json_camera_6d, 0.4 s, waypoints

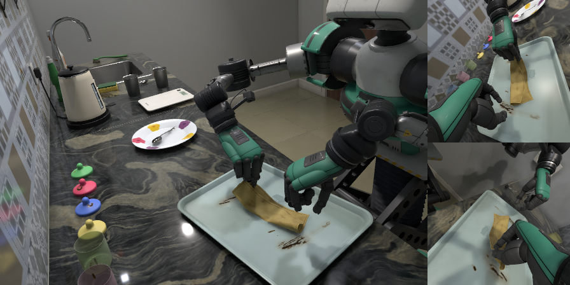R 92 91 810, 13 88 46, 58 30 -75, 0, tips 14 38 125, 16 52 126, 6 44 68, -10 42 60, -21 40 54. L 180 123 651, 13 87 47, 94 4 -33, 10, tips 15 -29 124, 16 -64 125, 6 -44 75, -10 -40 66, -22 -39 60. Camera 521, -13 -87 -47
{"right": {"position": [0.092, 0.091, 0.810], "rotation": [0.803, -0.364, 0.472, 0.582, 0.303, -0.755], "gripper": 0.000, "thumb": [0.014, 0.038, 0.125], "index": [0.016, 0.052, 0.126], "middle": [0.006, 0.044, 0.068], "ring": [-0.010, 0.042, 0.060], "little": [-0.021, 0.040, 0.054]}, "left": {"position": [0.180, 0.123, 0.651], "rotation": [0.310, -0.486, 0.818, 0.942, 0.042, -0.332], "gripper": 0.010, "thumb": [0.015, -0.029, 0.124], "index": [0.016, -0.064, 0.125], "middle": [0.006, -0.044, 0.075], "ring": [-0.010, -0.040, 0.066], "little": [-0.022, -0.039, 0.060]}}

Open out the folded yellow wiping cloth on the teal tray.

{"right": {"position": [0.092, 0.091, 0.810], "rotation": [0.803, -0.365, 0.472, 0.582, 0.303, -0.755], "gripper": 0.000, "thumb": [0.015, 0.048, 0.122], "index": [0.018, 0.046, 0.124], "middle": [0.006, 0.044, 0.068], "ring": [-0.010, 0.041, 0.060], "little": [-0.021, 0.040, 0.054]}, "left": {"position": [0.183, 0.121, 0.717], "rotation": [0.576, -0.451, 0.682, 0.808, 0.184, -0.560], "gripper": 0.010, "thumb": [0.015, -0.029, 0.125], "index": [0.015, -0.064, 0.126], "middle": [0.006, -0.044, 0.075], "ring": [-0.010, -0.040, 0.066], "little": [-0.021, -0.039, 0.060]}}
